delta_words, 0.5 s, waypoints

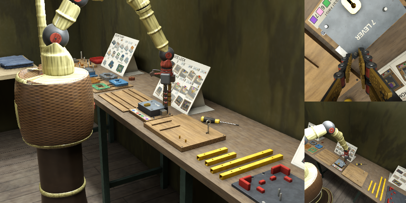R 73 727 2053, 0 100 0, 22 0 98, 16. Base. Camera 801, 0 33 94, 100 1 0

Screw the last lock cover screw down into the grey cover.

R left 4 down 1 away 7 ccw 70 B500500500
